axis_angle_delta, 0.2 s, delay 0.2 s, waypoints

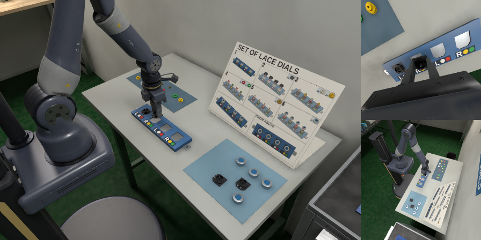R 401 3 63, 0 0 -100, -15 -99 0, 31. Base. Camera -6 -703 710, 45 61 -65, 77 -63 -6

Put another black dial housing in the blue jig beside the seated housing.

position: -0.1 1.4 -1.2; rotation: 0.00 -0.01 1.00 8.7; gripper: 2.7
base: 0.1 0.0 0.0
